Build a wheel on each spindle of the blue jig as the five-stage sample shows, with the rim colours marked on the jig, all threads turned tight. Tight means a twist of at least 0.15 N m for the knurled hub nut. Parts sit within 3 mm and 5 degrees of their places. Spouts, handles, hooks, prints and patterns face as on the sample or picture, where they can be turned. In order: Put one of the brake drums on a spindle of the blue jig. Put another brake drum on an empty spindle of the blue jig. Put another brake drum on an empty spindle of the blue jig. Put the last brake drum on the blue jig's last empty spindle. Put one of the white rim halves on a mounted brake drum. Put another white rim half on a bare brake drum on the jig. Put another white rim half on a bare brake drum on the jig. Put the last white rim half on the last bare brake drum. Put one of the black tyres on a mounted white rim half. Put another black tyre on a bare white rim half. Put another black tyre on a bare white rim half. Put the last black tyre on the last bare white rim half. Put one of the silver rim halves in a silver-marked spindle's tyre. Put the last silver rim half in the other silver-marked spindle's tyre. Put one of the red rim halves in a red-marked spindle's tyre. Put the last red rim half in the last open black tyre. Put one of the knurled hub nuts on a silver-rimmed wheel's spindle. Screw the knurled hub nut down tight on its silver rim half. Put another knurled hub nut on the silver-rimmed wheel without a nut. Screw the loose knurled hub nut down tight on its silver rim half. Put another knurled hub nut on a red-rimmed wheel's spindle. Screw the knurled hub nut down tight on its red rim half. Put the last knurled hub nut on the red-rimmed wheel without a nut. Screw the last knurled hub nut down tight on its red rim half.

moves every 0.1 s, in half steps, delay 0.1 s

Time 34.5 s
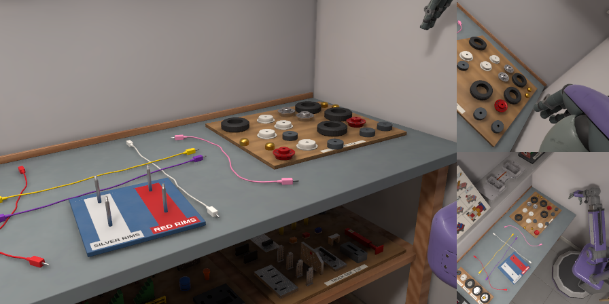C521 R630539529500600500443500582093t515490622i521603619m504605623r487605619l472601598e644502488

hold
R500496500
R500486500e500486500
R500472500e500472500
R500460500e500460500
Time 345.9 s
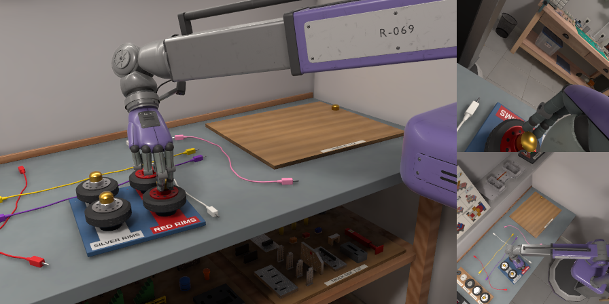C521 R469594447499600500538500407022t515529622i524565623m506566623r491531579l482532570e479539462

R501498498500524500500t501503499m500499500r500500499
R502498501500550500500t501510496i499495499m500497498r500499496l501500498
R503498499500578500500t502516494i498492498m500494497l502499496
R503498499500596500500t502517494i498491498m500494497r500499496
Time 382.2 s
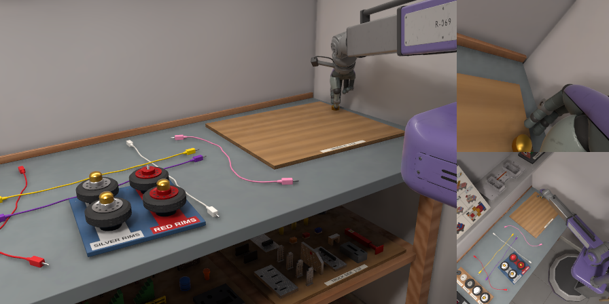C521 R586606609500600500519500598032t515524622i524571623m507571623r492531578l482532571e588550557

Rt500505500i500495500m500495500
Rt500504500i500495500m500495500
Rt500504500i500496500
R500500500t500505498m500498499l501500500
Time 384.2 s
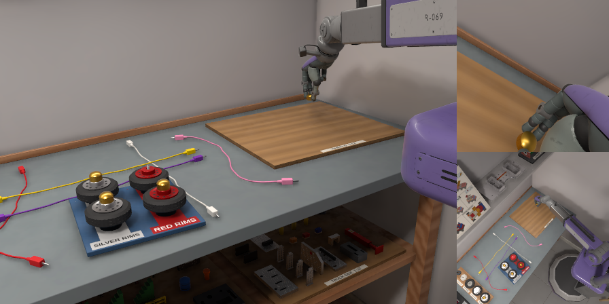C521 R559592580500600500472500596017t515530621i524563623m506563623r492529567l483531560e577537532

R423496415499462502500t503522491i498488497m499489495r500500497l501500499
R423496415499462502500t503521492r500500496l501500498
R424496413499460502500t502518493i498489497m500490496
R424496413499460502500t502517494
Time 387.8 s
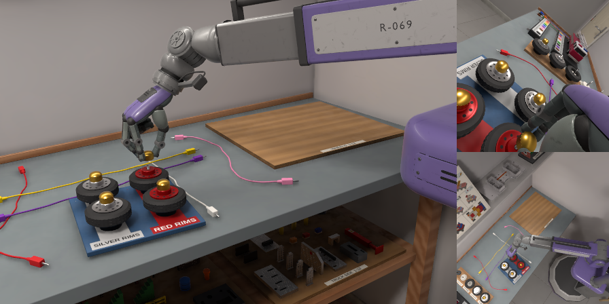C521 R458589471500600500411500455016t515531622i524562623m506562622r492529566l483530559e502535473

R501498498t500508498i499496499m500497499l500501499
R501504498t501511497i499494499m500495498
R500510500t501509497m500495498
R500516500t501507498i499496499m500497499
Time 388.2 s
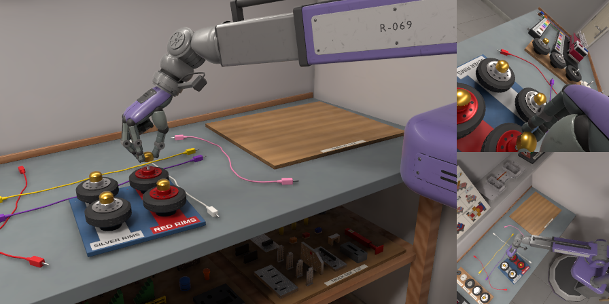C521 R458590471500600500411500455017t515530622i524562623m506562623r492529564l482531557e502536473

R501518498t501506498i499497499r499500500l501500502
R503514499t501505498i500498499m500498499r499500501l501500503
R503510499t501505499i500498500r500500503l501500504
Rt501507498i499497499l501500504
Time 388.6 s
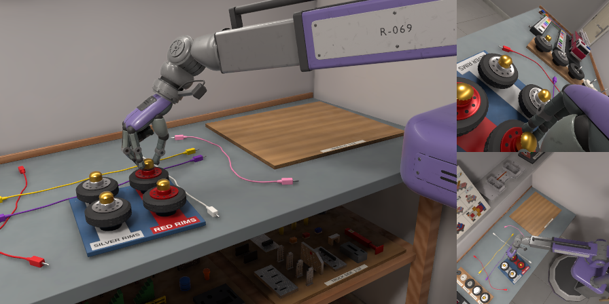C521 R458594471500600500411500455018t515530622i524563623m506562623r492529565l482531558e502539473

R503500499t501511497i499494499m500495498
Rt502517494i499492498m500493497r500500498l501500500
Rt502517494i499491498m500492497r499500496l501500498
R503500499500504500500t502516495i499492498
R503498499500524500500m500493498r500500497l501500498
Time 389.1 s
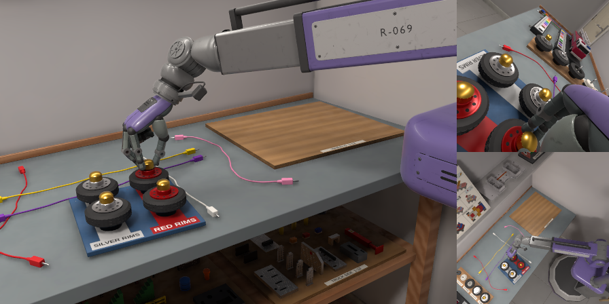C521 R458594471500600500411500455016t515531622i524562623m506562622r492529566l483531559e502539473

R503498499500548500500t502515495r500500497
R503500499500578500500t502514496i498494499m500494498
R503500499500598500500t502513496
R503500499500604500500t502512497m500495498
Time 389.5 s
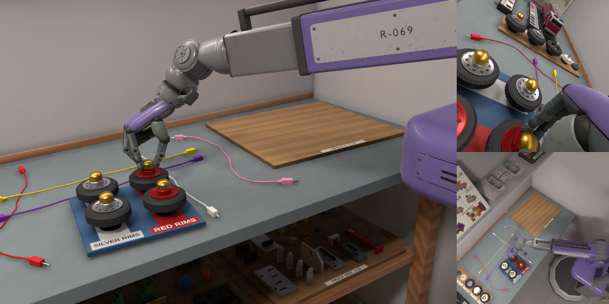C521 R458594471500600500400500495016t514531622i524562623m507562623r492529564l483531557e506539466

R503500499500602500500t502508498i499496499m500496499
R503500499502602501500t502507498i500497499m500497499
R503500499503600499500t502505499i500498500m500497499r499500500l501500502
R503500499501602498500t502504499m500498499r499500502l501500503
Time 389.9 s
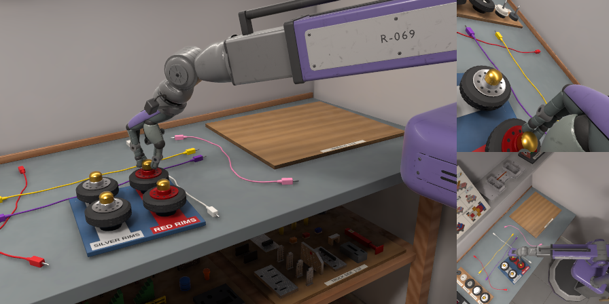C521 R458594471500600499422501563017t514531622i524562623m507563623r492529564l483531557e506539449

R501500498501608498500r499500503l501501505
R501500498503610499500r500501503
R501500498503610499500t502505499i499496499m500496499
R503500499501610498500t502506498m499495498r500500499l501500501
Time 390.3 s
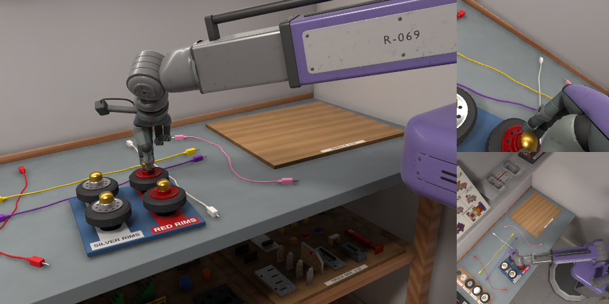C521 R458594471499600499487501599018t514531622i524563623m507564623r492530568l483531561e492539438

R502500501499610497500t502507498i499494499m499494498r500500497l501500499
R500500500499612497500t502510497i499493499m500494498r500499496l501500498
R501498498499612497500t501513496i498491498m500493498l500500498
R501498498499598497500t501506498i499496499m500497499r500500499l501500500
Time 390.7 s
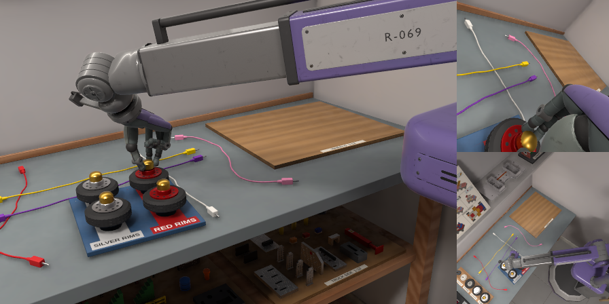C521 R458594471499600500561501579017t515531622i524563623m506563623r492529566l483531559e471540439

R500500500499578497500t500499500i500501500m499500500r500501502l500500502
R502498501498552499500m500501500
R503498499t500499500i500501500m500501500
R503498499500506500500t500499500i500501500m500501500
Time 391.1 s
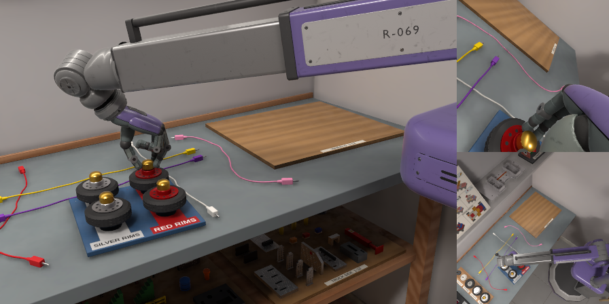C521 R458594471500600500591500541020t515529622i524564623m506564623r492530568l482531560e458540448

Rt500498500i500502500m500502500
Rt500496500i500504500m500504500
Rt500497500i500504500r500500501l500500501
Rm500503500r499500505l500500504
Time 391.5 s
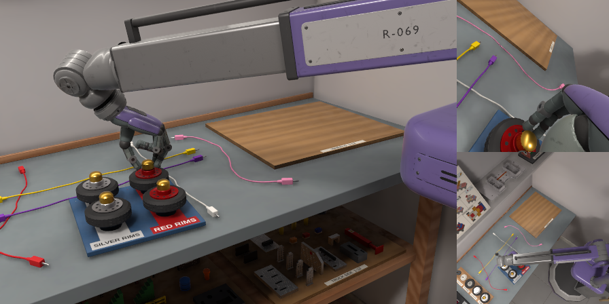C521 R458594471500600500592500540026t515527622i524568623m506567623r492530568l482531561e458540449

R502498501500484500500r499500505l500500505
R502498501500462500500r499500505l500501503
R503498499500436500500r500501504l500501502
R503498499500412500500r500501503l500501502
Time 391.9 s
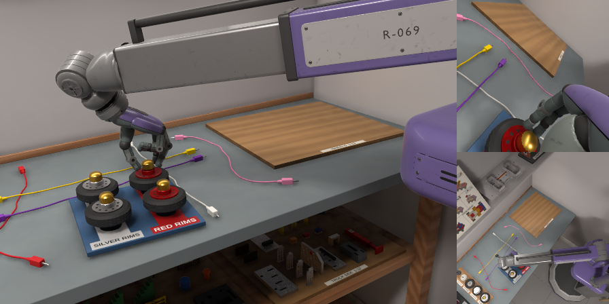C521 R458594471500600500583500556028t515526622i524569623m506569623r491530574l482531565e460540447

R503496499499400502500r500501503l500501505
R503496499501394503500
R503498499501394503500
R503498499502394501500
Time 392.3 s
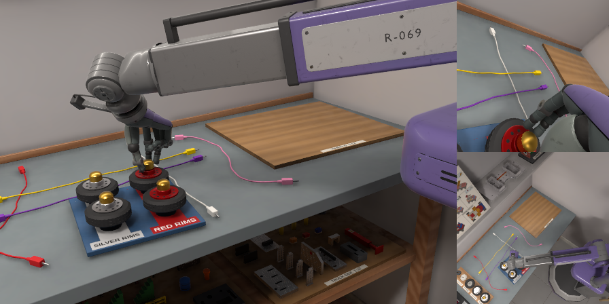C521 R458594471500600499526501597028t515526622i524569623m506569623r491531578l482532569e475539438

R502496501501394503500l500500501
R502496501501394503500
R503498499501394503500
R503498499501394503500
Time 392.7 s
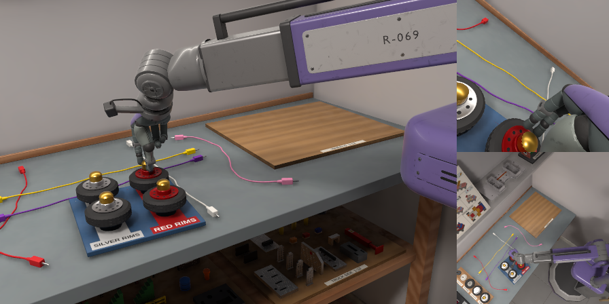C521 R458594471501600500452501588028t515526622i524569623m506569623r491531578l482532570e495539439

R502498501498396503500
R503496502498398503500
R503496502498398503500
R501496503498398503500
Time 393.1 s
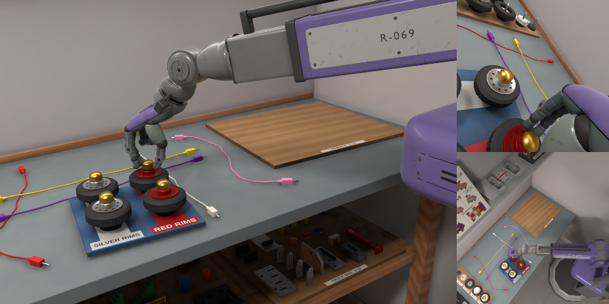C521 R458594470501600500405501532028t515526622i524569623m506569623r491531578l482532570e506539452

R499496502498396503500
R502496501498392503500
R502496501497394501500
R502498501497394501500
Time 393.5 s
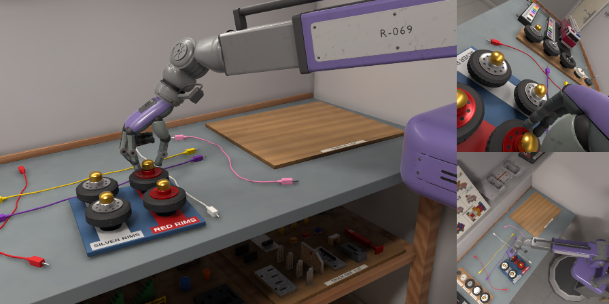C521 R458594470500600501409501459028t515526622i524569623m506569623r491531578l482532570e504539469

R502498501497394501500
R502496501498394499500
R502496501498392499500
R502496501498394499500
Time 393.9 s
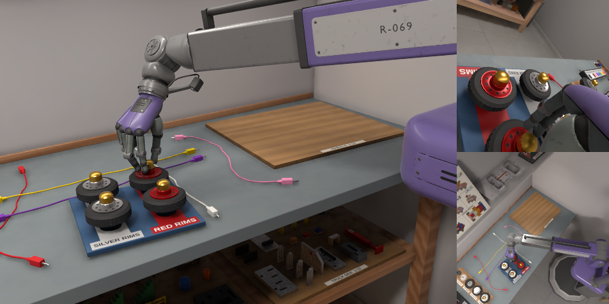C521 R458594470499600501462501407028t515526622i524569623m506569623r491531578l482532570e489540483

R502496501498404499500t500503500i500496500m500496500
R502496501499424497500t500505500i500495500m500495500
R503496499499448497500i500494500m500495500
R503496499499476497500t500501500i500498500m500499500
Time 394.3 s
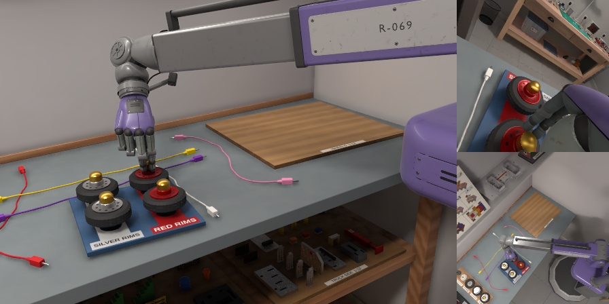C521 R458594471499600500524501403022t515528622i524566623m506565623r491531578l482532570e471540484

R503496499498506499500t500505498i499498499m500498499r500500498l501500500
R501498498500534500500t501512496i499495499m500495498r500499496l501499497
R503498499500562500500t501513496m500495498l502499496
R503498499500586500500t501513496i499494499m500495498r500499496l502499496
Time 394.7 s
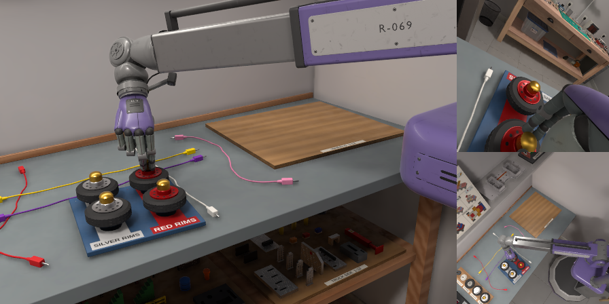C521 R458594471500600500514500401018t516530622i524563623m506563622r492531576l482531568e471540485

R503498499500600500500t501515495i499494498m500495498r500499496l502500496
R501498498499606502500t501517494i499493498m500494497r500499496l501499496
R501498498499606502500r500499496l501499496
R501496498499608502500t502517494r500499496l501499496
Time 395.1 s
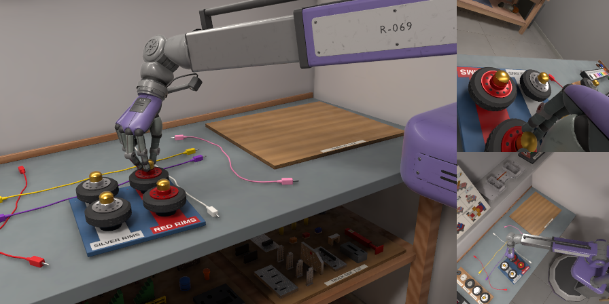C521 R458594471501600500446500416017t515530621i524562622m507562622r492530572l484530563e488540483

R501496498502606501500r500499496
R501498498502606501500r500499496
R501498498502606501500m499494498r500499496l500501499
R503496499501608503500
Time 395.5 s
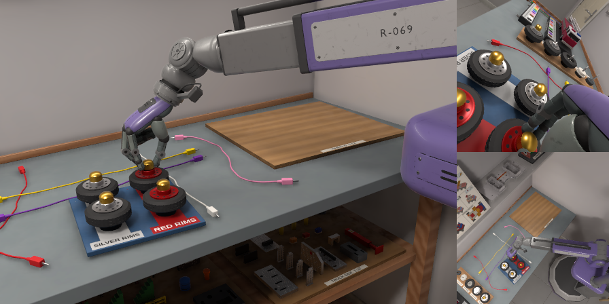C521 R458594471501600500406501467017t515530622i524562622m507562621r492528568l484530559e503539470

R501498498502604501500
R501498498502602501500r500500497l500501499
R501498498502604501500t502518493i498491498m500492497
R501498498502604501500
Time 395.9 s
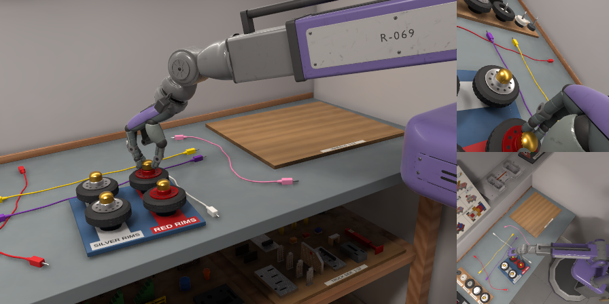C521 R458594471501600499413501549016t515531621i524562623m506563622r492528566l483531557e506539453

R500498500503606499500
R502498501503606499500
R502498501503606499500r500501498
R502498501503608499500
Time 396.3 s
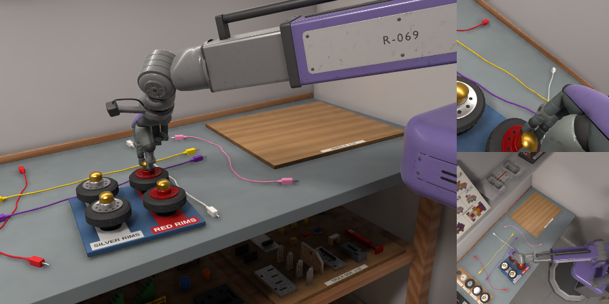C521 R458594471500600499469501595016t515531621i523563623m506563622r492528565l483531557e496539440

R502498501501606498500
R502496501499608497500
R502496501499608497500
R503498499499606497500
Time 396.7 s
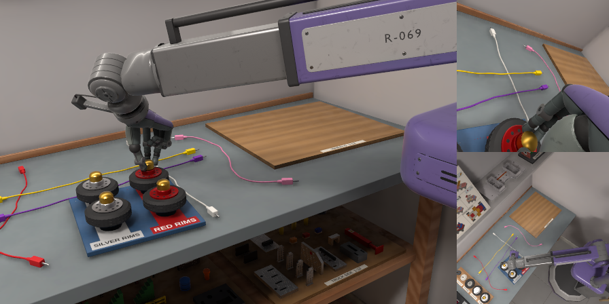C521 R458594471499600500544501590016t515531621i523563623m506563622r492529564l483531556e476539437

R503496499499596497500t501510497i499494499m500495499
R503496499499582497500t500501500i500499500m500499500r500500499
R503496499499554497500t500499500i500501500m500501500r500500501
R503498499498526499500r499500500
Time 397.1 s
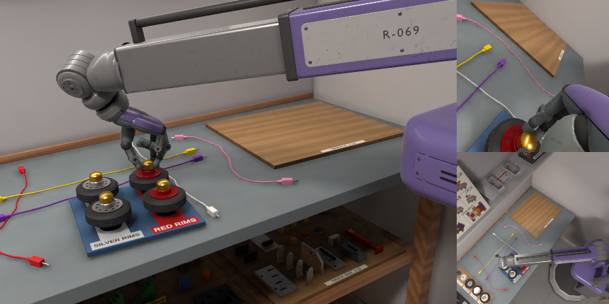C521 R458594471500600500589500546018t516530622i524563623m506563623r493529564l483531556e460540446

R503498499t500500499i500501500m500501500r500500499
R503498499500500500500t500500499i500501500m500501500r500500499
Rt500497500i500505500m500504500
Ri500506500m500503500
Ri500503499r500500502l500500502
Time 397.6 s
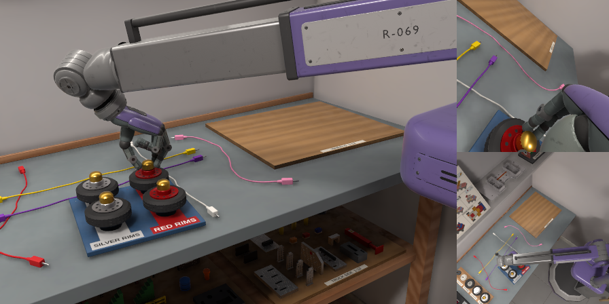C521 R458594471500600500592500540023t515528621i524566623m506566622r492529565l483531557e458540449

R502498501500490500500i500501499m500502500r499501505l500499505
R502498501500468500500r499501505l499500507
R503498499500442500500l500501509
R503498499501416503500r500501503l500501507
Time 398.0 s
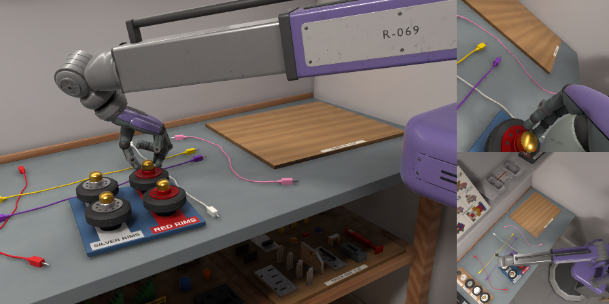C521 R458594471500600500587500549028t515526621i524569623m506569622r492529569l482530561e459540447

R503498499501400503500m500501500r500501503l500501504
R503496499502396501500r500501503
R503496499502394501500r499501503l500501502
R502498501501392503500r499501503l500501502
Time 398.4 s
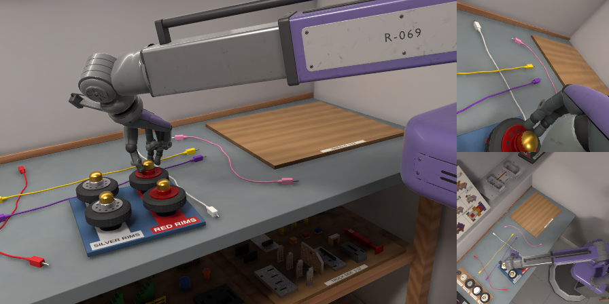C521 R458594471500600499539500592029t515526622i524570623m506570622r492531574l482531567e474540438

R502498501501392503500l500501502
R503496499501394503500r500500502
R503498499499396502500l501500501
R503498499499394502500l501500501
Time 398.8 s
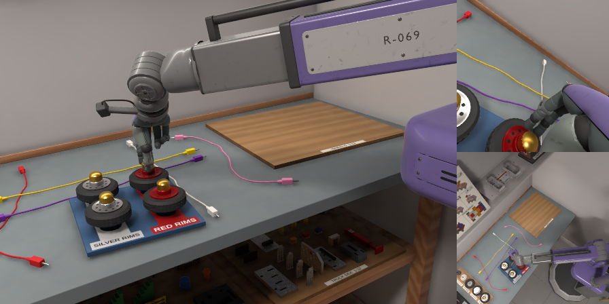C521 R458594471501600499464501593029t515526622i524570623m506570622r491532577l481532569e494539439

R502498501501394503500
R502496501500396504500l500500501
R502496501498398503500
R501496503498396503500
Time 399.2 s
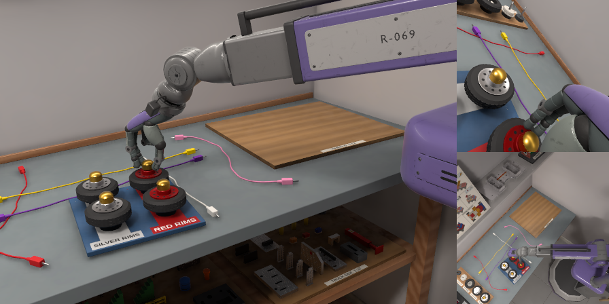C521 R458595470502600500410501544029t515526622i524570623m506570622r491531578l482532570e506539451

R501496503498394503500
R502496501498394503500
R502496501497394501500
R502496501497392501500
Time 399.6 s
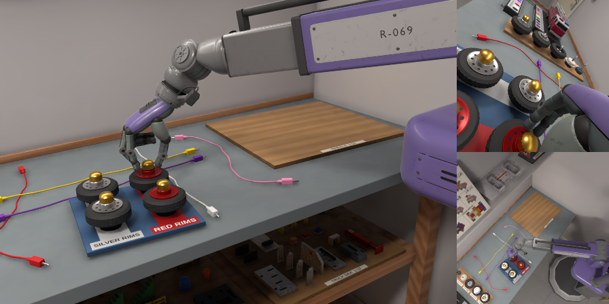C521 R458595470500600501404501472029t515526622i524570623m506570622r491531578l481532570e504539468

R502496501497394501500
R502496501497394501500
R502496501498394499500
R502498501498394499500
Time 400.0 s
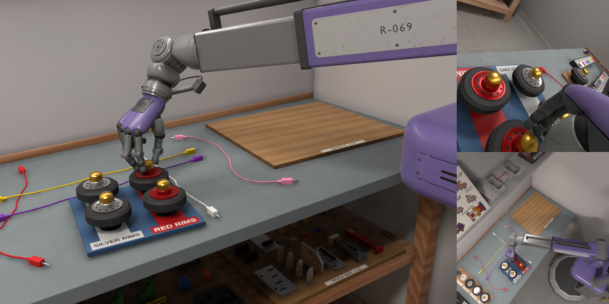C521 R458594470499600501450500413029t515526622i524570623m506570622r491531578l481532570e490540482

R503498499498402499500t500502500m500498500
R502496501499418497500t500504500i500497500m500496500
R502496501499442497500
R502496501498472499500t499501500i500497500m500496500
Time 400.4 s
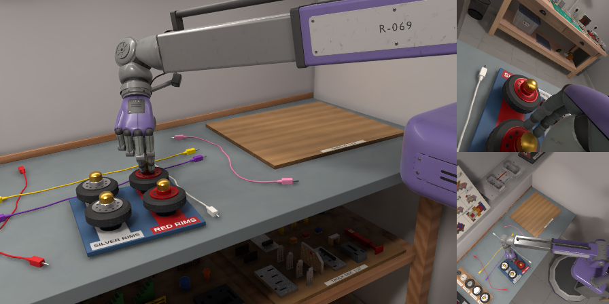C521 R458595470499600500517500401026t516527622i524569623m506568622r491531578l481532570e472540484

R503496499498500499500t499498500i500497500m500496500
R501496498500528500500i500497500
R503498499500556500500i500497500
R503498499500582500500t500503500i500501500r500500499
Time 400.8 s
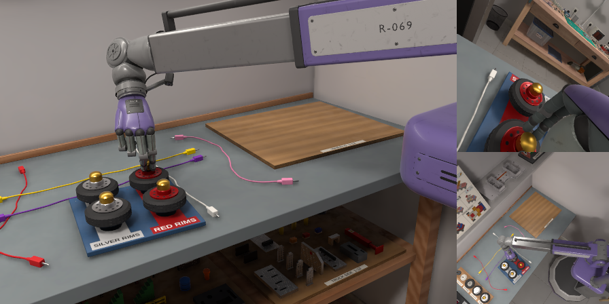C521 R458594470500600500521500402022t515527622i524565623m506563623r491531578l481532570e470540484

R503498499500598500500t501512497i499497499m500496498r500499497l501500498
R503498499500606500500t502518494i499494498m500492497r500499496l502499496
R503498499500608500500t502519493i499492498m500491496r500499496
R504496498499608502500t503518494m500492497r500499496l502500496
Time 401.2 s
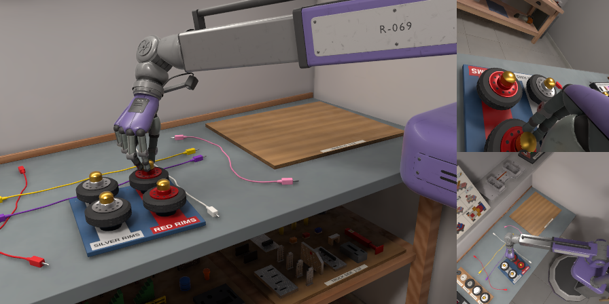C521 R458594470500600500467500406018t514529621i523563622m506562622r491531577l482532569e487540484

R504496498501606503500r500499496l501500496
R504496498502606501500r500499496l501499496
R502498497502606501500r500499496l501499496
R502498497502606501500r500499496l501500496
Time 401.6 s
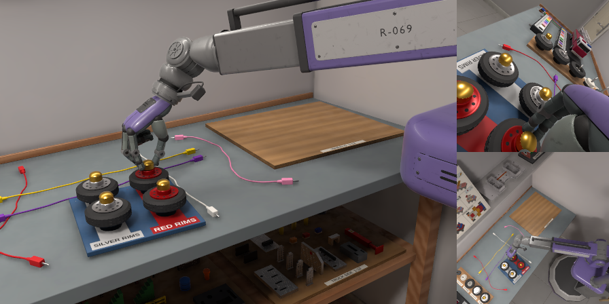C521 R458595471501600500407501464017t513530621i523562622m506561622r491530572l483531563e503539471

R504498498502606501500t505518494r500499496
R502498497502604501500r500499496l500500498
R502498497502602501500t505517494r500500496l500500498
R502498497502604501500
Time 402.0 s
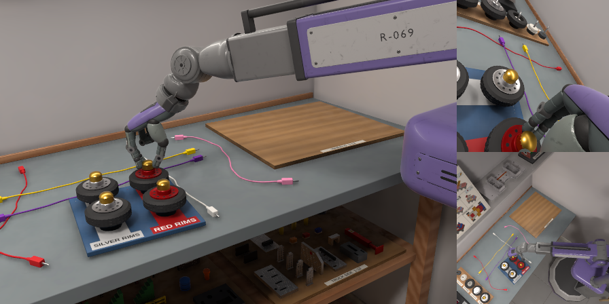C521 R458595471501600499407501537016t514531621i523563622m506562622r492528568l484531558e507539454

R501498498502606501500
R499498497503608499500i499492498m499491496r500500497
R498498499503606499500
R498498499501606498500
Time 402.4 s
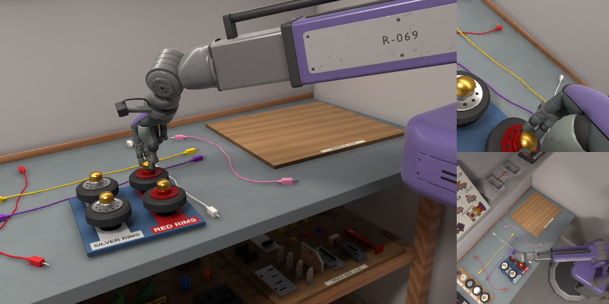C521 R458595471500600499458501591016t514531621i524563622m506562622r492528565l483531556e497539440

R500498500501606498500
R500498500501606498500
R500496500501606498500
R500496500499608497500
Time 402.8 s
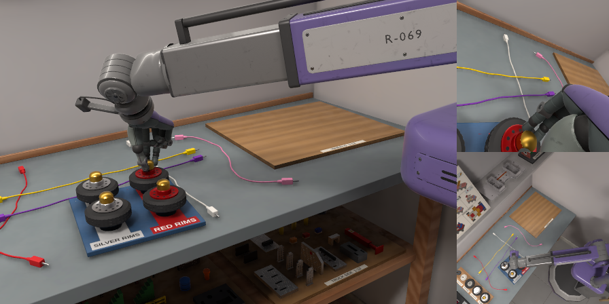C521 R458595471499600500531501595016t514531621i524563622m506561622r492528565l483531556e478540437

R500498500499600497500t503511497i499494499m500495498
R502496501499582497500t501503500i500499500m500499500r500500499
R502496501499562497500t500499500i500501500m500501500r500500501
R502498501498534499500r499500500
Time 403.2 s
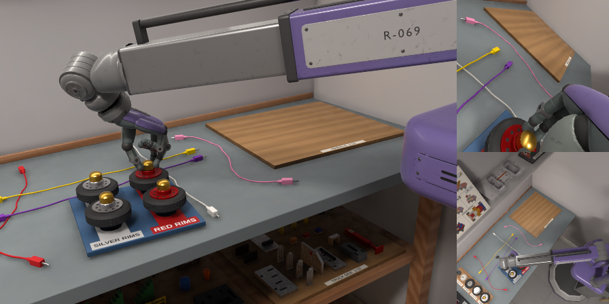C521 R458594470500600500585500553017t515530622i524564623m506562622r492528565l483531556e461540446

R502498501t500500499i500501500m500501500r500500499
Rt501500500i500501500r500500499
Rt501498500i500503500m500503500
Rt501497500i500502500
